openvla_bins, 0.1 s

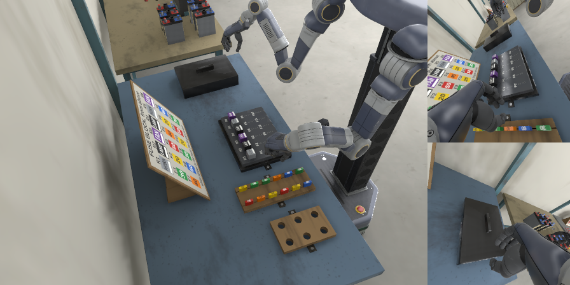R 88 -437 1482, 8 67 74, -95 -17 26, 30, tips 15 25 124, 21 69 125, 4 69 125, -12 70 122, -28 72 109. L 230 47 1114, 8 66 75, 62 56 -55, 17, tips 15 -31 124, 23 -63 126, 6 -63 125, -10 -40 66, -21 -39 60. Base. Camera 993, -8 -66 -75

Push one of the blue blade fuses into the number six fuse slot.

128 128 128 128 128 128 81 128 128 128 128 128 128 128 128 128 128 128 128 128 128 128 131 130 126 128 136 138 44 128 128 128 128 128 128 128 128 128 128 128 128 128 128 128 128 128 128
